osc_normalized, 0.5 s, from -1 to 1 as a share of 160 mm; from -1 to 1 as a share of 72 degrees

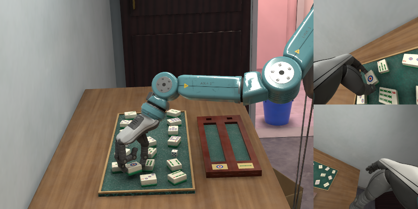R 470 24 1391, 0 0 -100, 100 0 0, 96, tips 15 -12 123, 21 106 124, 4 106 125. L 520 566 846, 0 0 -100, -61 -79 0, 23, tips 15 -19 125, 15 -71 126, 6 -43 74. Base. Camera 33 1584 1424, 35 -87 -35, -93 -36 -5

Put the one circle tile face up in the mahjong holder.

[0.000, 0.000, 0.000, 0.000, 0.000, 0.000, -1.00, 0.000, 0.000, 0.000, 0.000, 0.000, 0.000, 0.000, 0.000, 0.000, -0.250, -0.189, 0.141, 0.001, 0.002, -0.092, 0.86, 0.005, -0.057, -0.014, 0.001, 0.050, -0.019, 0.000, -0.001, -0.024, 0.000, 0.000, 0.000]
